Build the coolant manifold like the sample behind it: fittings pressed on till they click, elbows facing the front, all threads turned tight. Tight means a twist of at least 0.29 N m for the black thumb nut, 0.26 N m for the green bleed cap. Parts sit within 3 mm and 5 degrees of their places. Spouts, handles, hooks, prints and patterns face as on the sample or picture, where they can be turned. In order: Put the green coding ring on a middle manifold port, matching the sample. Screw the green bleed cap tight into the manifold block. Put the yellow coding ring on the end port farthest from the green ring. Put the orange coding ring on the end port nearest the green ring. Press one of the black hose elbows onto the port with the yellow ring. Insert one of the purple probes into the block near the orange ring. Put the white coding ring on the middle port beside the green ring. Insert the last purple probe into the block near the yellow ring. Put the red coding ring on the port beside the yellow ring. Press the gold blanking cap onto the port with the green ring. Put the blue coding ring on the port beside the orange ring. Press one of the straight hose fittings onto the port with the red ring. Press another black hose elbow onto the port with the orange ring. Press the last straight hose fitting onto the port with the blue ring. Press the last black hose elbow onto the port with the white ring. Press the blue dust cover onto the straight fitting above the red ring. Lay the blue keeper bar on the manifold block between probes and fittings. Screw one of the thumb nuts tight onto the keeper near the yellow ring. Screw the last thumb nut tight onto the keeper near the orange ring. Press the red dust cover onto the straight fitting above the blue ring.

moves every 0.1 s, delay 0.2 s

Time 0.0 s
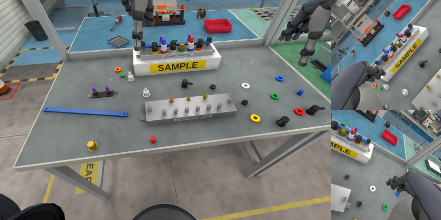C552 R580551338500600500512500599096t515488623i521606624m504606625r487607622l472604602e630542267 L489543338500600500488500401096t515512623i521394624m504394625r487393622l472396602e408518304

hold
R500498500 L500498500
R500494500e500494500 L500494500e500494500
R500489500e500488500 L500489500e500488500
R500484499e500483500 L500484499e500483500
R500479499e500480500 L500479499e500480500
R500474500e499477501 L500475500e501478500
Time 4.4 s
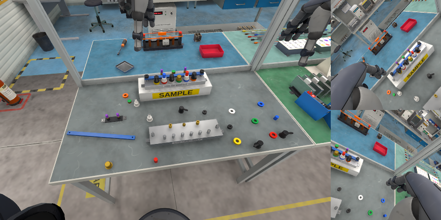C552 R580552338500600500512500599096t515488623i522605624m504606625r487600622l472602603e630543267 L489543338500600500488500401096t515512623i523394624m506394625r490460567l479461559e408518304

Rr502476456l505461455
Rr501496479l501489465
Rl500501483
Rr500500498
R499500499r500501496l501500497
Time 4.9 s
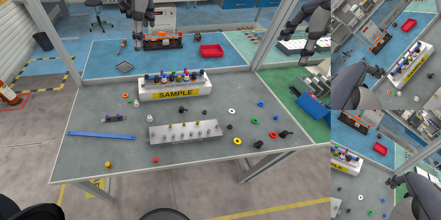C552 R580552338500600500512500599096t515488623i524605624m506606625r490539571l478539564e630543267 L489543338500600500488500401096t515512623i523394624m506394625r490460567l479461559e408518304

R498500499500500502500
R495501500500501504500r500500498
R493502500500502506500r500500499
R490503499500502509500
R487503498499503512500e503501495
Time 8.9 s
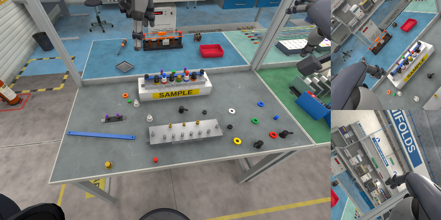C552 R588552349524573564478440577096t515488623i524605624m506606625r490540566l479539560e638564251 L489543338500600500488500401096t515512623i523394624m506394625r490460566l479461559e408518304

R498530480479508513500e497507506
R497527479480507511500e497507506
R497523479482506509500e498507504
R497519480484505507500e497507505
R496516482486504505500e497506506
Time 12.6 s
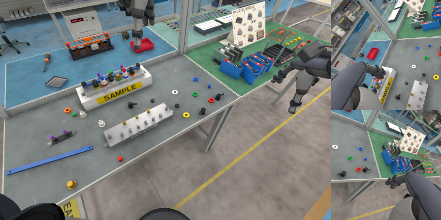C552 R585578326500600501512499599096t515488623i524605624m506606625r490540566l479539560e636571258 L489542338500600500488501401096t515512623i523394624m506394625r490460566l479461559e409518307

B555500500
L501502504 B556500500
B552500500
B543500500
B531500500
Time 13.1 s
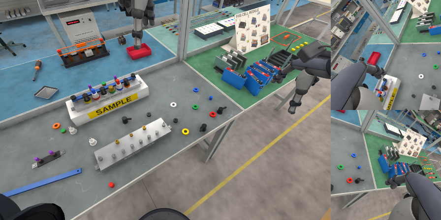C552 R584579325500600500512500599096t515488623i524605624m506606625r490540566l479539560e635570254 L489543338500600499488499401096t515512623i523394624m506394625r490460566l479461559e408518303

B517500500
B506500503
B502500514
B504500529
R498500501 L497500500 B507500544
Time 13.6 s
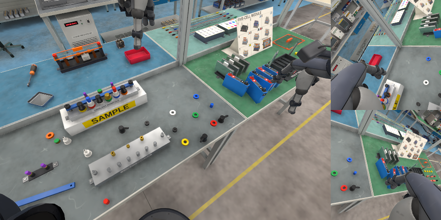C552 R584578325500600500512500599096t515488623i524605624m506606625r490540566l479539560e634571256 L489542338500600500488500401096t515512623i523394624m506394625r490460566l479461559e408518305

R497502506 B510501555
B512501564
L498501502 B513501569
B512501570
R499498497500499500500 B512501568
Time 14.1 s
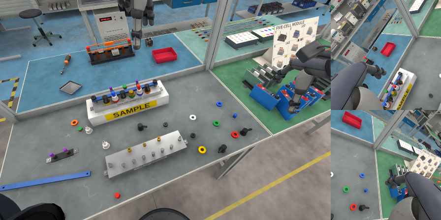C552 R584579325500600500512500599096t515488623i524605624m506606625r490540566l479539560e635571255 L488542338500600499488499401096t515512623i523394624m506394625r490460566l479461559e408518303

B511501563
B510501556
B508501545
R501500499 B506500531
L502499498 B503500516
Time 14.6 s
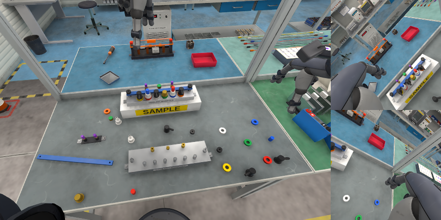C552 R584579325500600500511500599096t515488623i524605624m506606625r490540566l479539560e635571255 L488542338500600500488500401096t515512623i523394624m506394625r490460566l479461559e408518304

R502499496500501500500
L503499497
hold
hold
hold
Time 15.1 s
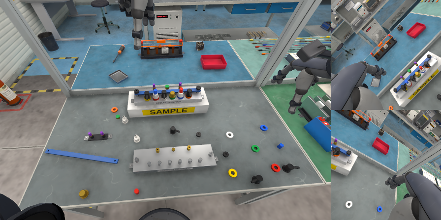C552 R584578325500600500512500599096t515488623i524605624m506606625r490540566l479539560e635571256 L489542338500600500488500401096t515512623i523394624m506394625r490460566l479461559e408518305

hold
hold
R501500499 L500499499
hold
hold
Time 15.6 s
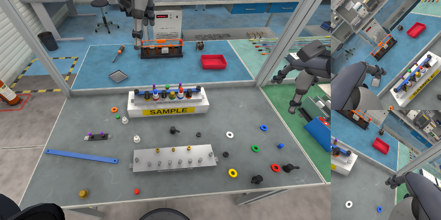C552 R585578325500600500512500599096t515488623i524605624m506606625r490540566l479539560e635571256 L489542338500600500488500401096t515512623i523394624m506394625r490460566l479461559e409518304

R503511501t500508501i500489501m500492500 L495511503t500492501i501511501m500508500
R506523501t500512501i500485501m500488500 L490522507500501500500t500488501i501515501m500512500
R510535501t500512501i500487500m500488500 L485533510t500488501i500513500m500512500
R513543501500499500500t500512500i500489500m500488500 L482540512500501500500t500488500i500511500m500512500
R514547501t500513500i500488500m500488500 L480545513500501500500t500487500i500512500m500512500
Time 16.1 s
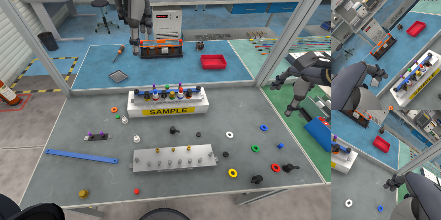C552 R587588326500600499512500599080t515499624i524591625m506595625r490540566l479539560e637572249 L485551340500600500487500401079t515501624i524409625m506405625r490460566l479461559e404524304

R514548501t500513500i500489500m500488500 L480546513500502500500t500487500i500513500m500512500e478526493
R515549502t500510500i500495500m500489500 L480546514t500488500i500512500m500512500e479523491
R515549502501499500500t500504500i500497500m500495500 L480546514500501500500t500489500i500505500m500512500
R515549501t500503500m500497500 L480546513500502500500t500491500i500505500m500505500
R515549502t500507499i499494499m500496499r500500499l500500499 L480546513t500498500i500503500m500505500
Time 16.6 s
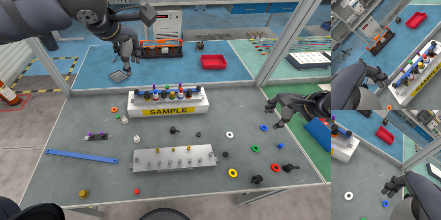C552 R595615327500600499510501599050t515515624i524579625m506579625r490540566l479539560e639574236 L474576348500600499484499401044t515483624i524426625m506423625r490460566l479461559e393538301

R515549502t500501500i500499500m500499500 L480546514501501500500t500497500
R515549502500499500500 L479546514501501500500t501492498i499504499m500506498r500500499
R515549502 L479546514500502500500t500498500i500501500m500501500e488517489
R514549501t500499500i500501500e498509499 L480545514t500492498i500505499m500504499l500499499e491515491
R514547501e495515501 L480545513500501500500t499503501i500499501m500499501l500499500e493516492
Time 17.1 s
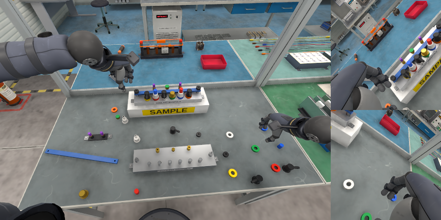C552 R604642328500600499509501600046t515516624i524577625m506578625r490540566l479539559e638579233 L463602355500600500481500402029t516475624i523430625m506430624r490460566l479461559e385551295

R514543502 L480546513500501500500e495516493
R510535501 L480546514501501500500l500500501e496514495
R507523501501499500500 L480546514501502500500
R503512500 L480546513
R501503500 L480545513500501499500
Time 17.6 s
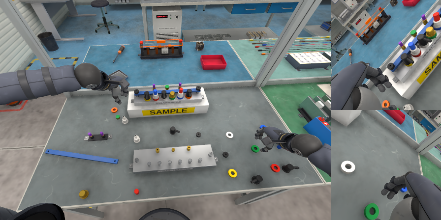C552 R610663329500600500508500600046t515516624i524577625m506578625r490540566l479539559e635587233 L451628363500600500478500402033t515477624i523429626m506429625r490460566l479461559e383559292

L480545514500501499500
L480545514501502500500
L481544513e508514506
L482541512500501500500
L486532510
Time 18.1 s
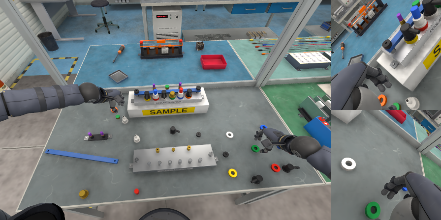C552 R610664329500600500508500600046t515516624i524577625m506578625r490540566l479539559e635587233 L441651370500600500476500403033t515477624i523429626m506429625r490460566l479461560e384567293

L490522506
L494511503501500500500
hold
hold
hold
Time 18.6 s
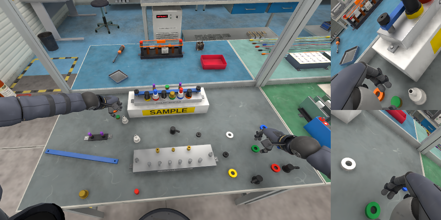C552 R610664329500600500508500600046t515516624i524577625m506578625r490540566l479539559e635587233 L435664373500600500475500403033t515477624i523429626m506429625r490460566l479461560e388572296

R500507500
R500515501
R500517500
R500516500
R500515500
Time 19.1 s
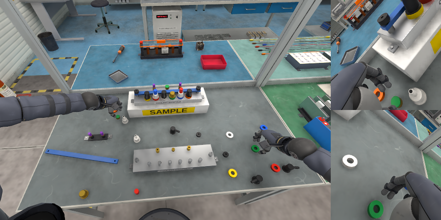C552 R611669329500600500508500600046t515516624i524577625m506578625r490540566l479539559e633590234 L435664373500600500475500403033t515477624i523429626m506429625r490460566l479461560e388572295

R500512500
R499507500
hold
hold
Rm501500500
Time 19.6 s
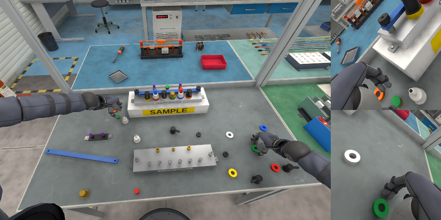C552 R611673330500600500508500600047t514515624i524577625m506577625r490540566l479539559e632593235 L436664374500600500475500403033t515477624i523429626m506429625r490460566l479461560e388573296

Rt501504500i500496500m501496500
R500503498t501505500i500495500
R500501498m500495500
R500500499t501505500i500495500m500495500
Rt501504500i500495500m500495500
Rt500504500i500495500m500495500
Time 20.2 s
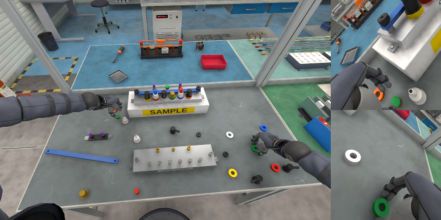C552 R610673329500600500508500600038t515519624i524572625m507572625r490540566l479539559e632592234 L436664373500600500475500403033t515477624i523429626m506429625r490460566l479461560e388572296

Rt500504500i500495500m500495500
Rt500504500i500495500m500495500
Rt500499500i500501500m500495500
Rt500504499i500498499m499499499
R500499500t501511498i499496499m499497499r500500498l500500499
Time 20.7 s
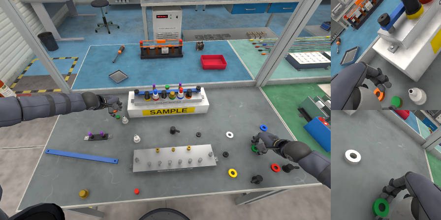C552 R610673329500600500508500600030t515521624i524567626m507566626r490540566l479539559e632592234 L436664373500600500475500403033t515477624i523429626m506429625r490460566l479461560e388572296

R497490499t501517496i499492498m499495497r500500497l501500497
R490479498t501513498i499494499m500495498
R474476495500497500500i499493499m500494498r500500497l501501497
R459479491500494499500r500500497
R451484490500492499500i499493498l500500498
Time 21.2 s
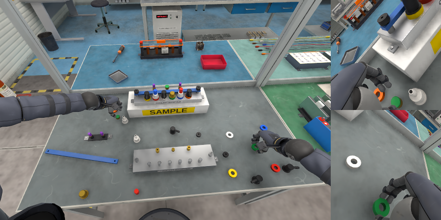C552 R605666327500600500506500600028t515523624i524567625m506566625r490540562l479539556e633590233 L435664373500600500475500403033t515477624i523429626m506429625r490460566l479461560e388572296

R448488490499490500500t501514497i499493498m500493498r500500497l500500498
R448490490499490501500t501516496i499492497m500493497l500500498
R448490489500491501500t501517496i499492498r500501497l500501498
R448491489500492500500m500493497l500501498
R447491489500491500500e487519514
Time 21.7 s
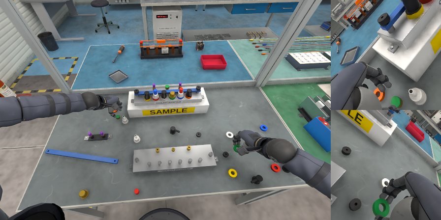C552 R577659321500600500489500599028t515523624i524566625m506565625r490540558l479540553e630596235 L435664373500600500475500403033t515477624i523429626m506429625r490460566l479461560e388572295

R447491489500491500500r500501499l500501499e485519516
R448491490500491500500
R448491489499491501500
R448491489500491501500t501517496r499501499
R448492489500490500500
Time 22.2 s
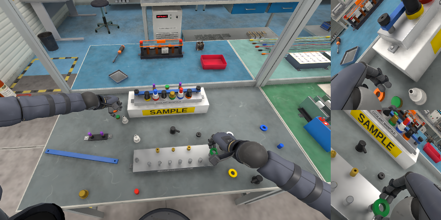C552 R548654315500600500473500596028t515523624i524566625m506565625r490541557l478542551e620607244 L435663373500600500475500403033t515477624i523429626m506429625r490460566l479461560e388572295

R449494489500490500500
R454500491500492500500
R462506492500494500500e474515514
R475513494e483510506
R486517497
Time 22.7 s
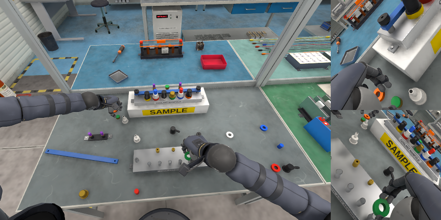C552 R522652309501600500458500591028t515523624i524566625m506565625r490542556l478542551e604618253 L436663373500600500475500403033t515477624i523429626m506429625r490460566l479461560e388572295

R494512498
hold
hold
R501500501
hold
R500504501
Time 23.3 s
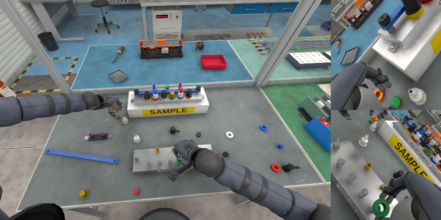C552 R518657308500600500457500590028t515523624i524566625m506565625r490542556l478542551e601621253 L435663373500600500475500403033t515477624i523429626m506429625r490460566l479461560e388572296

R499508500
R499512500
R499514500
R500515500
R500513500
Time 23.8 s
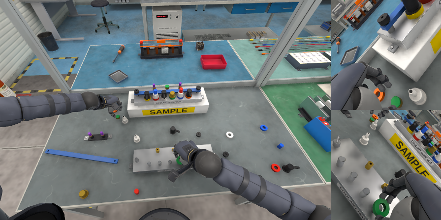C552 R518660309500600500457500590028t515523624i524566625m506565625r490542556l478542551e601621252 L435663373500600500475500403033t515477624i523429626m506429625r490460566l479461560e388572296

R501508500
hold
hold
L500510500
L499520499
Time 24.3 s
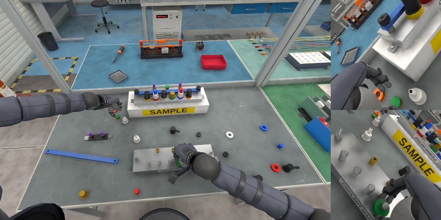C552 R518666309500600500457500590028t515523624i524566625m506565625r490542556l478542551e601622250 L436663373500600500475500403033t515477624i523429626m506429625r490460566l479461560e388572296

R500501500 L499522499
L499518500
L500510500
hold
L500500500
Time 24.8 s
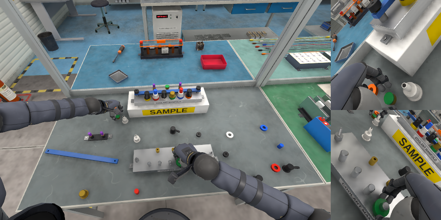C552 R518666309500600500458500591028t515523624i524566625m506565625r490542556l478542551e601622250 L435673373500600500475500403033t515477624i523429626m506429625r490460566l479461560e391578296

hold
Rt501513497i499494498m500495498r500501500 Lt500495500i500506500m500504500
Rt500504499i500498499m500498499 Lt500494500m500505500
Rt500499500i500501500m500501500r500499500 Li500507500
Rt500498500i500502500m500502500r500499500 Lt500495500i500507500m500505500
Rt500497500i500504500m500503500 Lt500495500i500507500m500505500
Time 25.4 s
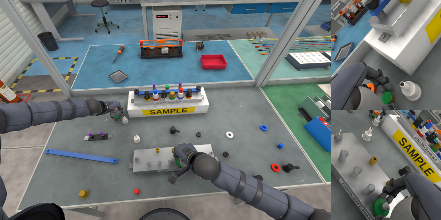C552 R518666309500600500458500591029t514522624i524567625m506566625r490542556l478542551e600622250 L435673373500600500475500403023t515472625i523435626m506434625r490460566l479461560e391578296

Rt500496500i500505500m500504500 Li500507499m500505500
Rt500495500i500509500m500507500r500499504l501498502 Lt500498499i500503499m500501499
Rt501498500i500509500m500507500l500499503 Lt501487496i499506497m500505497r500500499l500500499
Ri499509501m500507501r500499507l500498506 Lt503476491i498511496m500510495r500500497l500500497
Lt504469487i497514494m500513494l501500497
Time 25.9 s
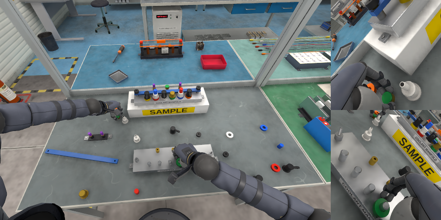C552 R518666309500600500457500591042t514517624i524574625m506573625r490540559l479540553e600622250 L435673373500600500475500403016t515470624i524441626m506437625r490460566l479461559e391578296

R500499500t500501500m500503501r500500504l500500503 L500498500t503479492i498511496m500510496r500500497
R500489500r500500502l501500502 L501488500t502481494i498510496r500500497l501499498
R503478500i501500500r500500502 L503477499l501499498
R516474498500502500500i501497500m500499500 L512468493r500500497l500500498e491482497
R532477495500505500500i501496500m500498500l500500501 L522465484r500500497l500500498
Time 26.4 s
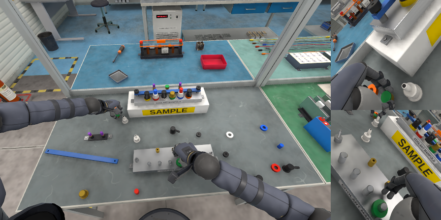C552 R518661308500600500457500591046t515518624i523580626m507578626r490540565l479539558e601621251 L436668373500600500475500403014t515468624i523442625m506437625r490460561l479460555e389575295

R545488492500508500500 L533472477499495501500t503479493l500500498
R552499490500510500500e538476474 L541483472499489501500t503476491i498512496m499512495r500499498l500499498
R554504491500510500500 L544492471500489500500t504473489i498513495m499513494r500499498l500499498
R554504492500509500500 L543498472500490500500t504472489i498514495m499514494
R553505492499509500500 L544501471500491500500r500499499l500499499e521514515
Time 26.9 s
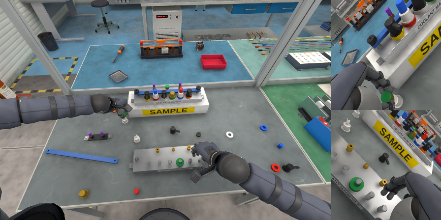C552 R542656305500600500471500596043t515518624i524576626m506576626r490540566l478539559e619610240 L454655361500600500487500401013t515468624i523442625m506437625r490459558l478459552e388574296

R553505492500509500500 L544501470500491500500t503473489
R551507491500510500500 L544501470500491500500
R545510492500510500500 L544501470500491500500t503477491i497512495m500513495r499499499
R532514495500506500500 L544501470500492500500t503475490i497513495m500514494e537519516
R519516497 L543501470499492500500t503474489r499498499e542519515
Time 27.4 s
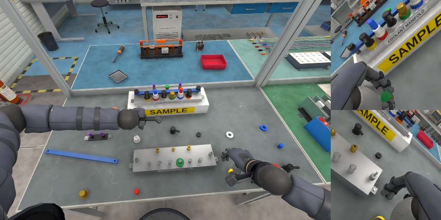C552 R570659301500600500489500599043t515518624i524576626m506576626r490540566l478539559e633591226 L478656345500600500504500400012t515467624i524442625m506437625r490458556l478458551e403585304

R508510499 L543501471499491500500e546522512
L542502471500490500500r500499500e549523508
R500500500 L539502473500490501500e548521504
L535502476500491500500t503477491i497513495m500513494e544519500
L527504481500495500500t502480493i497511496m500512495e533514498
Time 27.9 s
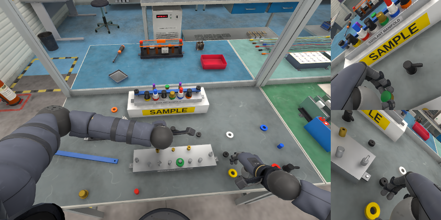C552 R575664300500600500491500600043t515518624i524576626m506576626r490540566l478539559e634588224 L502656329500600500522500402012t515467624i524442625m506437625r490457556l478458551e428596309

L519505487t502482493i498510496m500510495e522509498
L510504493
hold
hold
hold
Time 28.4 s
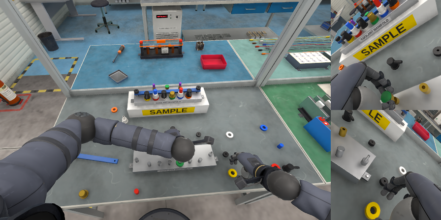C552 R575664300500600500491500600043t515518624i524576626m506576626r490540566l478539559e634588224 L511658323500600500526500404013t515468624i524442625m507437624r490457556l478458551e438601309

L500504500
L500508500
L500510500
L500509500
L500506500
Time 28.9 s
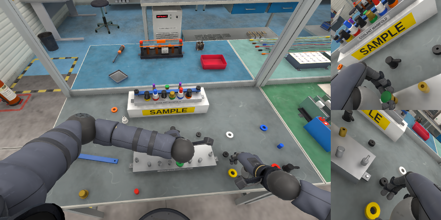C552 R575664300500600500491500600043t515518624i524576626m506576626r490540566l478539559e634588224 L511661323500600500526500403013t515468624i524442625m507437624r490457556l478458551e438602308

L499502500
hold
Lt503480493i498508497m499509497
L499500500500504500500
L499500500500523500500t503478493e483486507
L499501500499543500500t503476491i497510496m500511496
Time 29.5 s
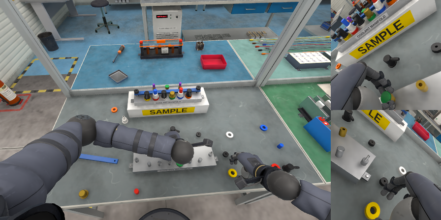C552 R575664300500600500491500600043t515518624i524576626m506576626r490540566l478539559e634588224 L511662323500600500526500403013t515468624i524443625m506438624r490457556l478458551e438602308

L499501500499552500500t502473489i497511495m500512495e462466511
L499501501500554500500t501472488i497512495
L499501501500555500500e470461509
L499500501500551499500
L499500502500531499500
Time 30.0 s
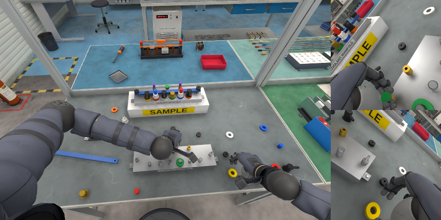C552 R575664300500600500491500600043t515518624i524576626m506576626r490540566l478539559e634589224 L511663323499600500445500417012t518468624i524443625m506439624r490457556l478458551e421585313

L499500503500511499500
Lt498473488
hold
Lt498479493i498510497m500508497
L499501503500500501500t499493498i499503499m500503499
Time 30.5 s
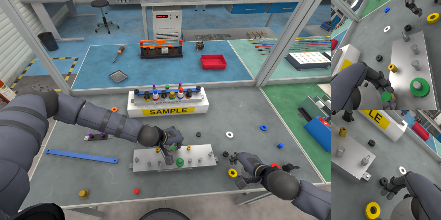C552 R575664300500600500491500600043t515518624i524576626m506576626r490540566l478539559e634588224 L511663322501600500417501444012t519467624i524442625m506439624r490457556l478458551e418578315

L499502504t500501500i500499500m500499500
Lt500502500i500498500m500498500
Lt500502500i500497500m500496500
Lt499503500i500496500m500495500
Lt497508500i500489500m500493500r500502503l501502502
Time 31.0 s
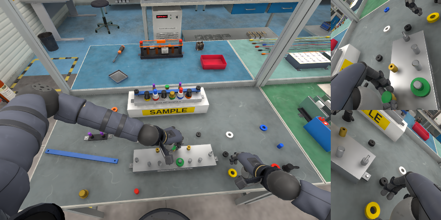C552 R575664300500600500491500600043t515518624i524576626m506576626r490540566l478539559e634588224 L511663323500600500417500444017t520470624i524440625m506437624r490457556l478458551e418578315

Lt495508500i499489500m500495501l500501502
L500500500t495506500i500493500r500502507l501502505
Lt498501500i500499500r500500505l500500504
L502499506i500501500m500499500r500500503l500501503e504495503
L505500516r500500502l500500502e509492506
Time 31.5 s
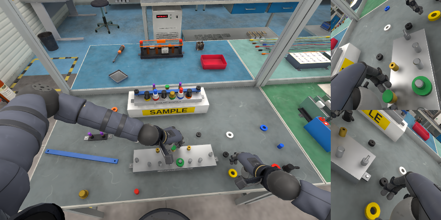C552 R575664300500600500491500600043t515518624i524576626m506576626r490540566l478539559e634588224 L510663323500600500417500444034t515479624i524428625m506430625r490459561l478460555e418578314

L509500519r500500502
L513500516t499498500r500500502l501500502
L517500508t499495500r500500502
L519500498t501493500
L515499489t503493500r500501501l500500501
